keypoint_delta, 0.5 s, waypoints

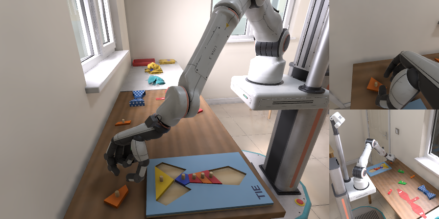R -142 415 392, -21 90 -38, -87 1 50, 14, tips 24 41 155, 25 92 157, 9 61 105, -14 57 94, -30 55 85. Base. Camera 476, -2 43 90, 100 4 0

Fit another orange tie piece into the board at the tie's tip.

R497514499502500499494500505t500499500i500500500m500500500r500501499l500500500 B500499500
